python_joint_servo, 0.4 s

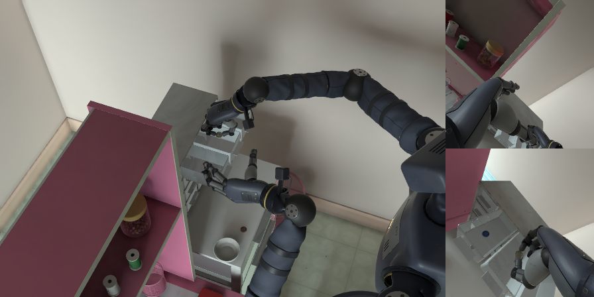R joints 76 42 -66 84 64 -67 21, 668 -210 313, 2 0 -100, 94 33 1, 8, tips 18 30 107, 18 62 108, 6 45 65, -10 42 57, -22 42 52. L joints 64 21 -40 130 19 -95 132, 537 20 558, 57 -79 -21, -79 -60 11, 96, tips 15 12 123, 21 -106 124, 4 -106 125, -13 -107 122, -28 -104 102. Torso joints 739. Camera 251 729 1663, 23 -54 -81, -93 -37 -2
right.servo_j([1.321, 0.736, -1.158, 1.474, 1.125, -1.171, 0.360])
right.gripper.move(0.008)
right.move_thumb(0.018, 0.030, 0.107)
right.move_index(0.018, 0.062, 0.108)
right.move_middle(0.006, 0.045, 0.065)
right.move_ring(-0.010, 0.042, 0.057)
right.move_little(-0.022, 0.042, 0.052)
left.servo_j([1.112, 0.367, -0.703, 2.270, 0.326, -1.657, 2.310])
left.gripper.move(0.096)
left.move_thumb(0.015, 0.012, 0.123)
left.move_index(0.021, -0.106, 0.124)
left.move_middle(0.004, -0.106, 0.125)
left.move_ring(-0.013, -0.107, 0.122)
left.move_little(-0.028, -0.104, 0.102)
torso.move(0.739)

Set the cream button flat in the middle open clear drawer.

right.servo_j([1.270, 0.714, -1.193, 1.412, 1.116, -1.088, 0.336])
right.gripper.move(0.000)
right.move_thumb(0.018, 0.034, 0.105)
right.move_index(0.019, 0.058, 0.106)
right.move_ring(-0.011, 0.042, 0.057)
right.move_little(-0.021, 0.042, 0.052)
left.servo_j([1.109, 0.369, -0.703, 2.269, 0.327, -1.653, 2.309])
